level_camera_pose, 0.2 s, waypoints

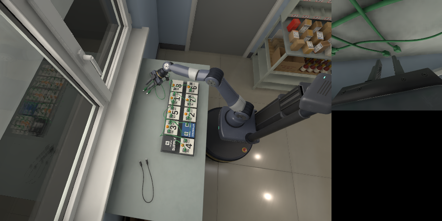R -144 1113 665, -71 62 -33, 45 4 -89, 32. Base. Camera 1935, -1 93 38, 100 1 0
R464778416429562467545504411032 B500500500

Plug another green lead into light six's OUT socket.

R461780415427561468544505410032
